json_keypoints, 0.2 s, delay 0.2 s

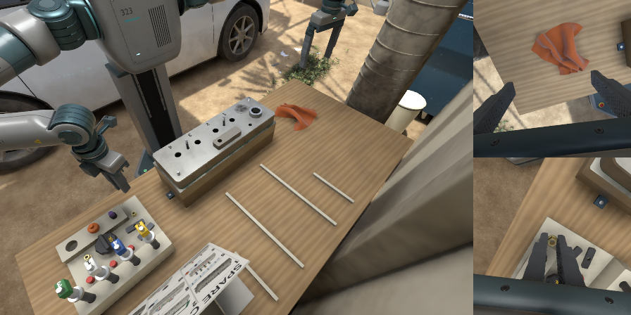R 435 -362 888, 0 0 -100, 92 39 0, 15. L 543 447 1040, 0 0 -100, -18 -98 0, 128. Base. Camera 918 -356 1482, -43 43 -79, 70 72 1
{"right": {"points": [434.9, -362.2, 1007.9, 418.9, -368.8, 887.9, 451.5, -355.1, 888.0]}, "left": {"points": [542.9, 446.6, 1160.0, 529.6, 374.2, 1039.9, 556.5, 519.3, 1040.1]}, "base": [0.0, 0.0, 0.000]}

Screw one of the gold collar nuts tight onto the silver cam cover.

{"right": {"points": [494.2, -291.7, 1069.1, 490.7, -300.9, 949.1, 497.1, -282.0, 949.1]}, "left": {"points": [544.2, 446.8, 1159.9, 530.9, 374.2, 1039.9, 557.8, 519.3, 1039.9]}, "base": [-0.1, 0.1, 0.000]}
